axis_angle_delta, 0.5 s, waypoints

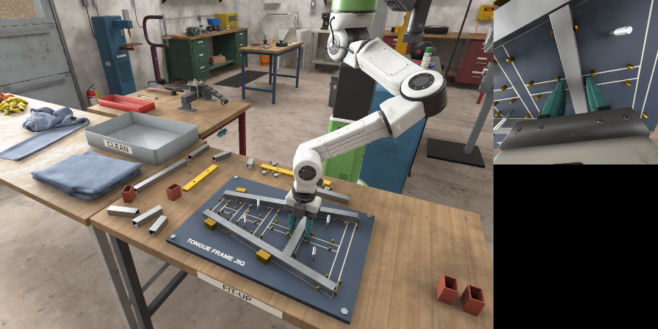R 778 23 41, 1 0 -100, 0 100 0, 40. Base. Camera 1439 200 658, -76 -42 -50, -48 88 -1

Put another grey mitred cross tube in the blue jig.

position: -0.3 -0.5 2.9; rotation: 0.17 -0.98 -0.09 0.2
base: 0.0 0.0 0.0
